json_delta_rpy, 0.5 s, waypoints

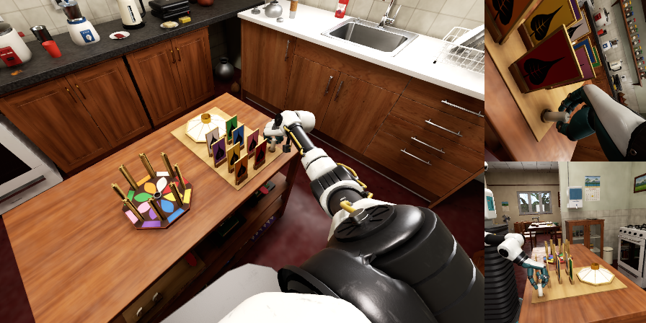R 530 -553 868, 18 -33 -93, 87 50 -1, 15, tips 15 29 124, 24 60 126, 6 58 125, -10 40 65, -22 39 59. Base. Head -35 50. Camera 55 -50 1542, 52 -37 -77, -58 -82 0

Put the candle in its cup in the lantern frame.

{"arm": {"position": {"x": 0.3, "y": 0.4, "z": 43.2}, "grip": 0.00, "thumb": {"thumb_x": 1.0, "thumb_y": 11.5, "thumb_z": -3.2}, "index": {"index_x": -1.0, "index_y": -7.0, "index_z": -2.0}, "middle": {"middle_x": 0.1, "middle_y": -4.1, "middle_z": -2.2}, "ring": {"ring_x": 0.1, "ring_y": -0.3, "ring_z": -5.7}, "little": {"little_x": 0.9, "little_y": 0.6, "little_z": -3.9}}}
